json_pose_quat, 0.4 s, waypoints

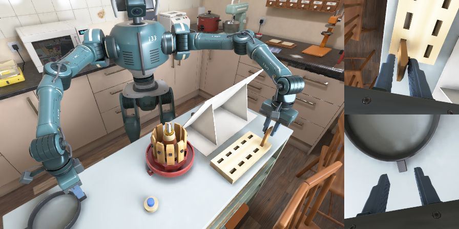R 642 -265 65, 0 0 -100, -86 -50 0, 39. L 560 470 114, 0 0 -100, -88 -47 0, 22. Base. Camera 996 3 617, -77 13 -63, 18 98 -2
{"right": {"position": [0.642, -0.265, 0.065], "rotation": [0.001, -0.867, 0.499, 0.002], "gripper": 0.039}, "left": {"position": [0.560, 0.470, 0.114], "rotation": [0.000, -0.856, 0.516, 0.001], "gripper": 0.022}, "base": [0.000, 0.000, 0.000]}

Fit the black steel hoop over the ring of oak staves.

{"left": {"position": [0.560, 0.469, 0.114], "rotation": [0.000, -0.856, 0.517, 0.001], "gripper": 0.000}}
